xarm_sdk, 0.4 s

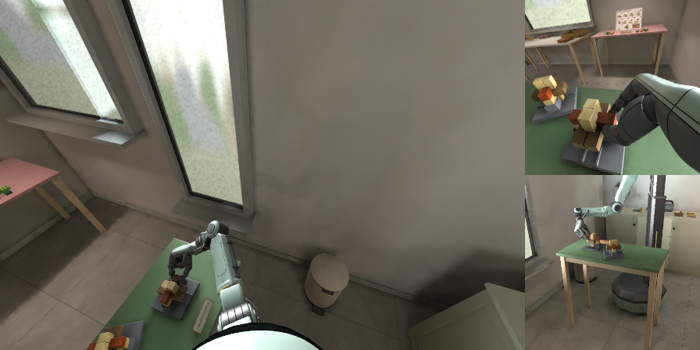R 472 326 851, -60 27 -75, 42 91 -2, 7, tips 19 34 148, 21 73 150, 7 48 78, -13 46 71. Base. Head -4 40. Camera 115 -5 1683, 76 -5 -64, -6 -100 0
arm.set_servo_cartesian([472.0, 326.2, 851.0, -178.7, -41.4, 154.2])
arm.set_gripper_position(52)
arm.move_thumb(18.8, 34.3, 148.2)
arm.move_index(21.1, 72.8, 149.9)
arm.move_middle(7.4, 48.1, 77.6)
arm.move_ring(-13.1, 45.6, 71.2)
base.move(0.0, 0.0, 0.0)
head.move(-3.6, 40.0)

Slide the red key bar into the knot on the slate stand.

arm.set_servo_cartesian([472.0, 326.2, 850.8, -178.7, -41.4, 154.2])
arm.set_gripper_position(109)
arm.move_thumb(18.9, 28.2, 148.2)
arm.move_index(20.0, 79.8, 150.2)
arm.move_middle(7.1, 48.8, 78.4)
arm.move_ring(-13.1, 45.5, 71.2)
base.move(0.1, 0.0, 0.0)
head.move(-3.6, 40.2)
